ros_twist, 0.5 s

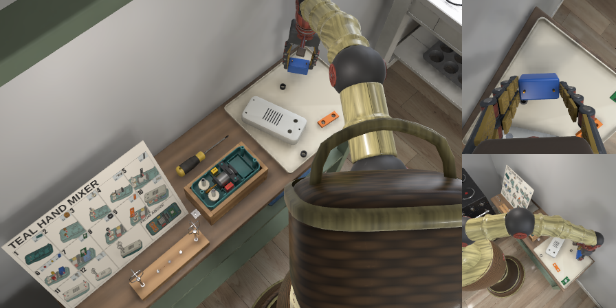R 772 -168 85, 2 -1 -100, -51 -86 0, 65. Base. Camera -38 339 1439, 39 -13 -91, -33 -94 -1

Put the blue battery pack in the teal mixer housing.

twist: {linear: {x: -0.114, y: 0.125, z: 0.146}, angular: {x: 0.00, y: 0.00, z: -0.28}}
gripper: {position: 0.058}
cmd_vel: {linear: {x: 0.000, y: 0.000}, angular: {z: 0.000}}
